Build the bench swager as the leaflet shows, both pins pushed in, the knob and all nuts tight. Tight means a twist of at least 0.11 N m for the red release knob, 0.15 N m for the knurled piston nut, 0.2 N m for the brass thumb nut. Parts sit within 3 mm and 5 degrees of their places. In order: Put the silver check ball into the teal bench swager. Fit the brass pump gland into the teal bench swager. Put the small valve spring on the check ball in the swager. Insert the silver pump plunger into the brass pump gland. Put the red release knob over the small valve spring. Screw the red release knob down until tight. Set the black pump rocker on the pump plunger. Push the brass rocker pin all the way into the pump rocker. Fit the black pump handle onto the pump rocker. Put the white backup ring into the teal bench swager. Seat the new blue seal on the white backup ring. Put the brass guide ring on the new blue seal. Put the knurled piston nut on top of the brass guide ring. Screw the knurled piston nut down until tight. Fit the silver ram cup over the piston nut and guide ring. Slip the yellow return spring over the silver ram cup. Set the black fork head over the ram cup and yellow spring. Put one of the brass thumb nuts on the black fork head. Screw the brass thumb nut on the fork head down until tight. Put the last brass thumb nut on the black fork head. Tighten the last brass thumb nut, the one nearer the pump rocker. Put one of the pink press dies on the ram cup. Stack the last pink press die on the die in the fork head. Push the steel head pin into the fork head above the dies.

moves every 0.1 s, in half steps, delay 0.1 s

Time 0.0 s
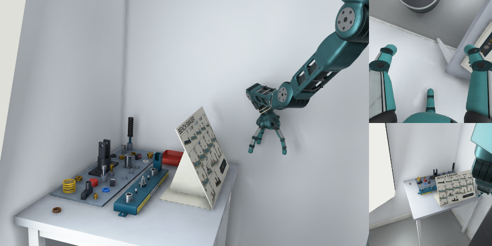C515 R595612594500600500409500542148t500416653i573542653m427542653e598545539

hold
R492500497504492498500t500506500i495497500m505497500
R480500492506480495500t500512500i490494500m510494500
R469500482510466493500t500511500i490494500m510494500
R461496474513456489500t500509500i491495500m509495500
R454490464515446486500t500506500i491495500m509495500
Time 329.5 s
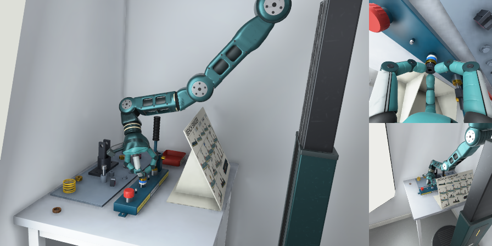C515 R472624527528596503498497600019t500481637i516509636m485508637e516544535

Rt500497500i503502500m497502500
Rt500496500i503502500m497502500
Rt500492500i507504500m492505500
Rt500488502i511507503m488507501
Rt500489502m489507502
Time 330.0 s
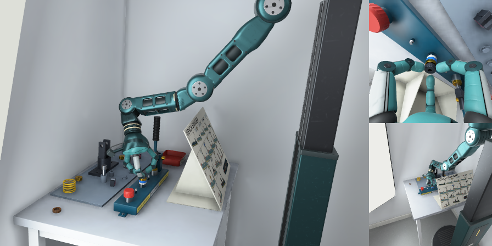C515 R472624527528596503498497600029t500476637i520511636m482511637e516544535

hold
Rt500498501
hold
hold
hold
R495498497495492509500t500497505i505503507m496503507
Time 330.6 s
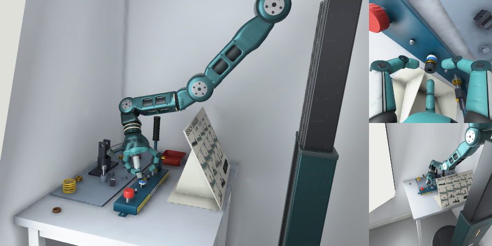C515 R472624527528596503498497600051t500466639i529517639m471517639e516544535

R489496494493484519500t500489514i509505514m491505514
R484494493492476526500t500489512i509505512m491505512
R482492491493472530500
R482492491495474527500
R486494492496480523500
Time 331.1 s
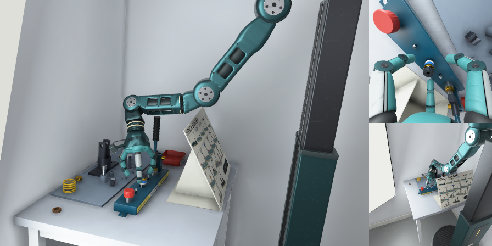C515 R468623525508600501481501598074t500455653i539523652m461523652e522547535

R493498495498488513500
R498500498
R500500500500500500500
hold
hold
R493502505
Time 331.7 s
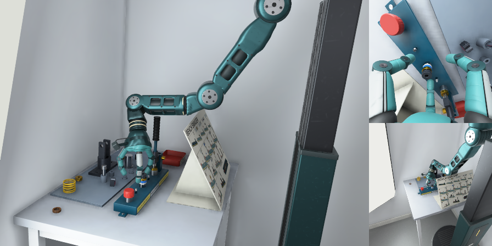C515 R466622524500600500474500596075t500454652i539523652m460523652e525549534

R483504509
R472504505
R469502495
R490500475
R519500458
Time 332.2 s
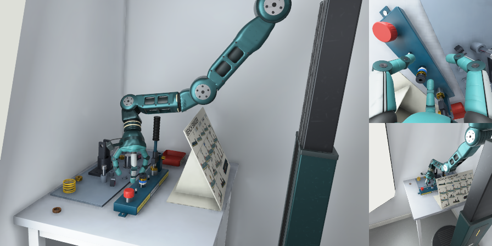C515 R461623524500600500474500596075t500454652i539523652m460523652e519546535

R545500454
R558500459m504498500
R541500501m511494500
R511500549
R464500551m502499500
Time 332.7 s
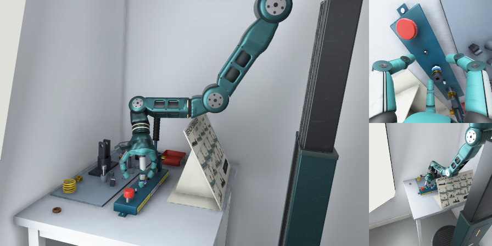C515 R470623520500600500473500596075t500454652i539523652m460523653e529552531

R435502522
R457500485
R507500458
R544498450
R558498459
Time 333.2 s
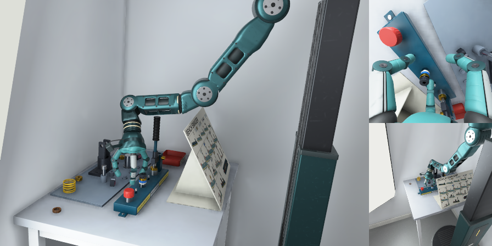C515 R462623521499600501473499596079t500454652i539523652m455526653e521547533

R543498501m510494499
R509500551m508496499
R465502553m502499500
R435502522
R458500483m499501500
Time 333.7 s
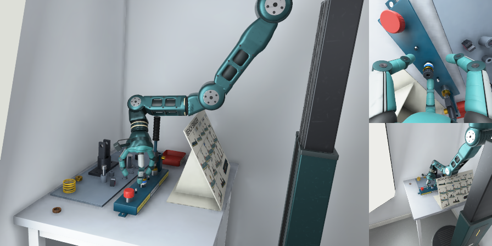C515 R465623525500600500474500596074t500454652i539523652m462522652e526550534

R507500458
R544500450
R558500459
R543498503m510494499
R509498551m507496499
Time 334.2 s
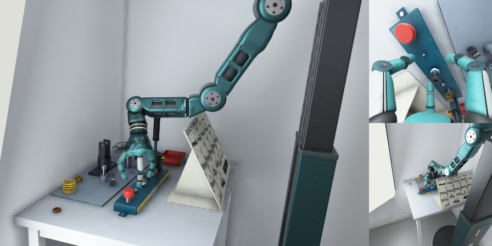C515 R469623517500600500473500596077t500454652i539523652m458524652e527551531

R462502551m502499500
R434504520
R458500483
R509500458
R544498450
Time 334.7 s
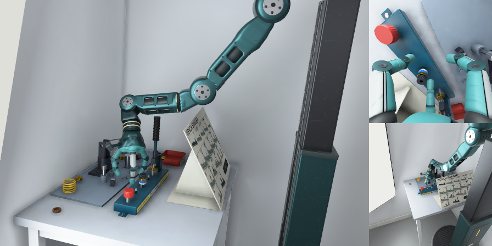C515 R461624523501600500474501596074t500454652i539523652m461523652e519546534

R558498459
R541498503m511494499
R509500551
R464502551m502499500
R434502520
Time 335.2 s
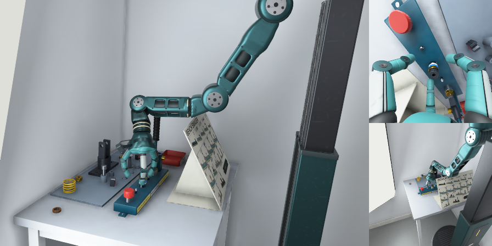C515 R469623524500600500474500596074t500454652i539523652m462522652e529551533

R458500483
R507500458m499500500
R544500452
R559500453
R544500464m510494499
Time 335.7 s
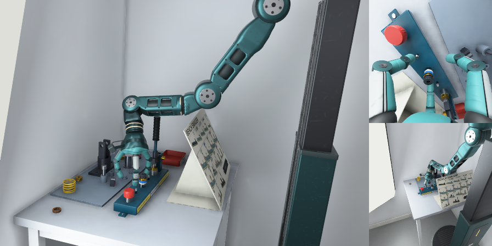C515 R466624519501600500473500596081t500454652i539523652m452527653e523549532

Rm508495500
Rm502499500
R496502503
R499500508
R503498538
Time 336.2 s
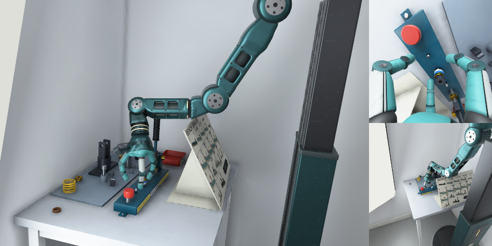C515 R469624516500600500474500596074t500454652i539523652m461522652e529552530

R499498563
R466500551
R436500517
R458500481
R505502459
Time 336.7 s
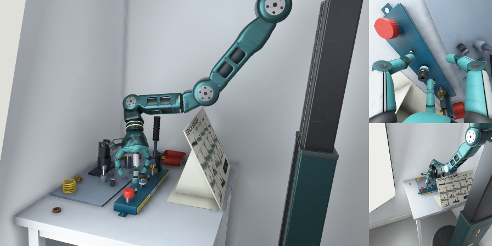C515 R461623525500600500474500597074t500454652i539523652m461522652e521547535

R542502452
R558500461
R545498502m510494500
R511498549m508495500
R464502549m502499500
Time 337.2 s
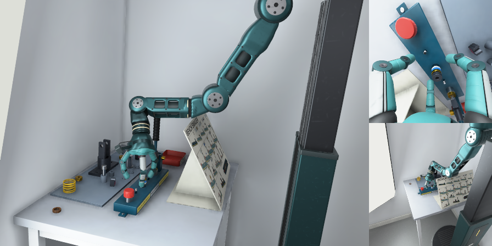C515 R470623520500600500473500596075t500454652i539523652m460523652e529551532

R432504520
R456500483
R507498458
R546498451
R560498461
